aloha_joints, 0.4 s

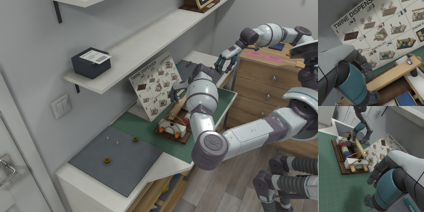R joints 131 50 -80 123 93 -53 11, 625 -2 213, 7 16 -98, 41 89 18, 28, tips 21 34 153, 30 82 155, 6 82 154. L joints 138 77 -90 129 65 -85 70, 644 368 158, -2 1 -100, -95 -32 1, 38, tips 21 -29 153, 30 -87 154, 6 -87 154. Torso joints 286. Base. Camera -92 1229 1034, 57 -53 -63, -69 -73 -1
[2.407, 1.351, -1.578, 2.250, 1.131, -1.489, 1.213, 0.32, 0.021, -0.029, 0.153, 0.030, -0.087, 0.154, 0.006, -0.087, 0.154, 2.290, 0.880, -1.398, 2.153, 1.619, -0.929, 0.192, 0.24, 0.021, 0.034, 0.153, 0.030, 0.082, 0.155, 0.006, 0.082, 0.154, 0.286, 0.000, 0.000, 0.000]

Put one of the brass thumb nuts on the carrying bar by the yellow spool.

[2.453, 1.401, -1.571, 2.187, 1.179, -1.477, 1.099, 0.32, 0.021, -0.028, 0.153, 0.030, -0.087, 0.154, 0.006, -0.087, 0.154, 2.287, 0.881, -1.399, 2.152, 1.618, -0.928, 0.190, 0.24, 0.022, 0.034, 0.153, 0.030, 0.083, 0.155, 0.006, 0.082, 0.154, 0.287, 0.000, 0.000, 0.000]
